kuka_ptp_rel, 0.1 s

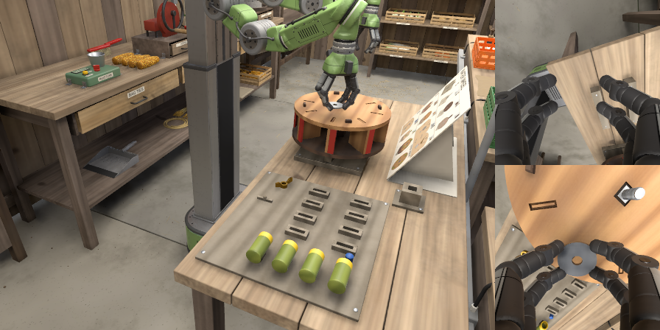R joints 13 -14 62 69 110 159 57, 468 -289 1013, 0 -1 -100, 77 64 -1, 28, tips 19 -22 146, 18 22 145, -18 22 146, -18 -23 146. L joints 40 -14 78 43 124 149 -119, 399 443 1007, -4 -13 -99, 94 -34 0, 50, tips 18 33 147, 18 -33 147, -18 -33 146, -18 33 147. Torso joints 822. Base. Camera 684 -1319 1414, -37 77 -52, 90 44 1

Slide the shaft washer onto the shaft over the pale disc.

R: PTP_REL {A1 -2.71, A2 1.47, A3 -1.44, A4 0.19, A5 -1.16, A6 1.33, A7 4.27}
R: GRIP(13.8)
L: GRIP(50.2)
